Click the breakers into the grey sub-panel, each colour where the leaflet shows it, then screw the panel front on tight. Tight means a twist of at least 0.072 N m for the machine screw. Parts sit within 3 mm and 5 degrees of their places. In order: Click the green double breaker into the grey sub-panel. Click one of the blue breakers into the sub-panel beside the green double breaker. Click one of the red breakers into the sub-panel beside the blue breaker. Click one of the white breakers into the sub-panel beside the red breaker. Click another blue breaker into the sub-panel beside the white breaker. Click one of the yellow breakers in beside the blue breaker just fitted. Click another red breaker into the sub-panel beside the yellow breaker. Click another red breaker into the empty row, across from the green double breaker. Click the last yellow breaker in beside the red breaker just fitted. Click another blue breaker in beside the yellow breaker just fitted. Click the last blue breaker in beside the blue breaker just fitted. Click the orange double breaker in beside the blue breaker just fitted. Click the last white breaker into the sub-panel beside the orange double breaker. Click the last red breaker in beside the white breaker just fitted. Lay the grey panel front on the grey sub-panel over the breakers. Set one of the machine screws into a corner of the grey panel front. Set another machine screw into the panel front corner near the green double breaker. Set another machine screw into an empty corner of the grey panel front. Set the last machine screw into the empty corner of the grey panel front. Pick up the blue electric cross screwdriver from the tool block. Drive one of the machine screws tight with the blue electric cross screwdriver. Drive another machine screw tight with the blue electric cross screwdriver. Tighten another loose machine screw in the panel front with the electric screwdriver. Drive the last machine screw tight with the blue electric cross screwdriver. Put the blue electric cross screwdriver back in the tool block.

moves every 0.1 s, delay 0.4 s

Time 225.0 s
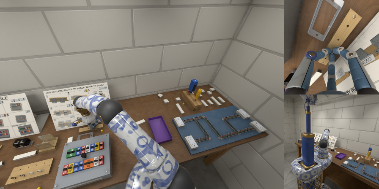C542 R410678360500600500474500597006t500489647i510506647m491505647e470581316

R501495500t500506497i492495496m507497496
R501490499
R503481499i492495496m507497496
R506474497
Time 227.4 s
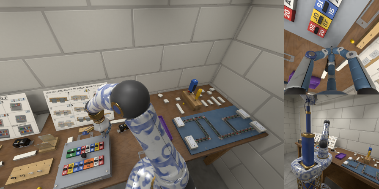C542 R442661336500600500475500597004t500490646i510505646m491505646e493547298

R499504499
R499504500
R499504500
hold
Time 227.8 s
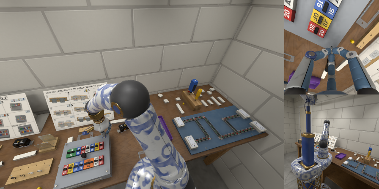C542 R442661336500600500475500597004t500490646i509505646m491505646e492547298

R500502500
hold
R501502500
hold
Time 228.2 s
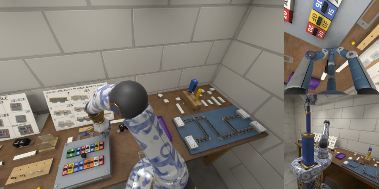C542 R441663336500600500475500597004t500490646i509505646m491505646e492548299

R500501500
R500501500
R500501500
R500502500
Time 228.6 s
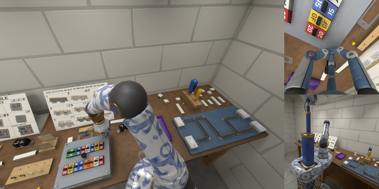C542 R441664336500600500475500597004t500490646i509505646m491505646e491548299

hold
R500502500
R501502499
R501502500
